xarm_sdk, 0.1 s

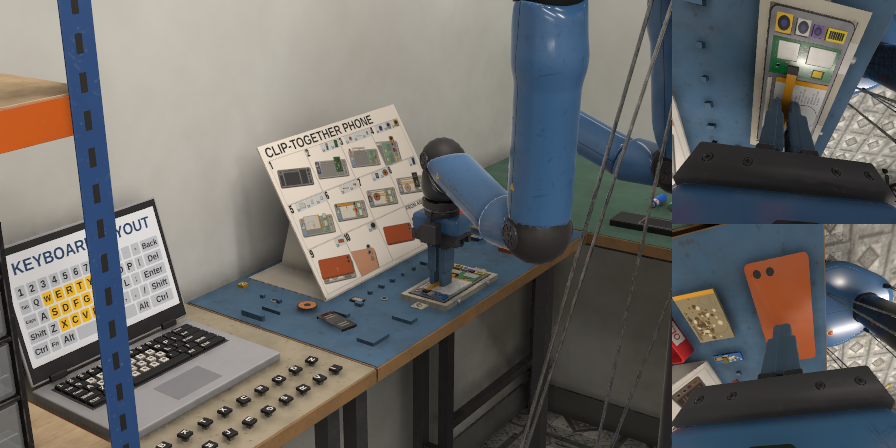R 333 -264 60, 0 0 -100, -100 1 0, 0. L 353 49 27, 1 0 -100, -100 0 -1, 9. Base. Camera -528 1428 706, 60 -73 -33, -78 -62 -3
right.set_servo_cartesian([332.5, -263.8, 59.8, 179.9, 0.0, -90.3])
right.set_gripper_position(0)
left.set_servo_cartesian([352.6, 48.5, 26.6, -179.7, 0.2, -90.1])
left.set_gripper_position(85)
base.move(0.0, 0.0, 0.0)

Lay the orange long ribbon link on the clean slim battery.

right.set_servo_cartesian([332.7, -263.7, 59.8, 179.8, 0.0, -90.3])
left.set_servo_cartesian([352.6, 48.6, 25.4, -180.0, 0.2, -90.1])
left.set_gripper_position(91)
base.move(0.2, 0.1, 0.0)
